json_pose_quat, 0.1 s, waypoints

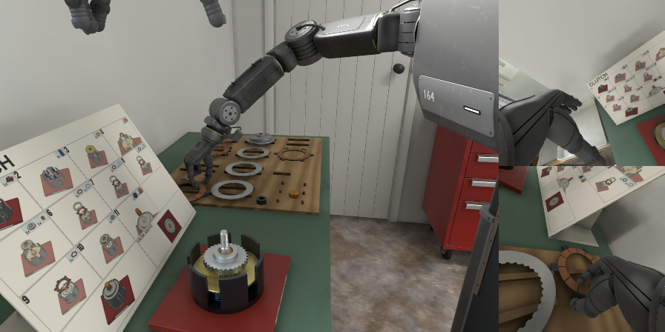R 579 -303 24, -2 -2 -100, 88 48 -3, 11, tips 11 22 104, 17 55 106, 5 37 56, -9 34 50, -18 33 45. L 538 223 420, 0 0 -100, -100 0 0, 81, tips 13 10 103, 18 -89 104, 3 -90 105, -11 -90 102, -24 -88 86. Base. Camera 477 526 410, -4 -92 -38, -100 5 -3
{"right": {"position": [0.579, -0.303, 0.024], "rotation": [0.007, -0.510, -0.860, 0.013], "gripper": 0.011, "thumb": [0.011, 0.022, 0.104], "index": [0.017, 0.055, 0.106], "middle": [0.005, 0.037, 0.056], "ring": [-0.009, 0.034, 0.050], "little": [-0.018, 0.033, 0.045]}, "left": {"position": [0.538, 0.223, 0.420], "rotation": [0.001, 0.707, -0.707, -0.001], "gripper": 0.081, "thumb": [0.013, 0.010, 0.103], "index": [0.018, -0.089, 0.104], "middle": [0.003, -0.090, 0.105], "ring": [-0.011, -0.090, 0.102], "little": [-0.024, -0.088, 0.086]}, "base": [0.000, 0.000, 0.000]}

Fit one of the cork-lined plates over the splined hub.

{"right": {"position": [0.579, -0.303, 0.026], "gripper": 0.000, "thumb": [0.018, 0.045, 0.096], "index": [0.017, 0.031, 0.096], "middle": [0.005, 0.037, 0.054], "ring": [-0.008, 0.034, 0.049], "little": [-0.017, 0.033, 0.045]}, "left": {"rotation": [0.000, 0.707, -0.707, 0.000]}}
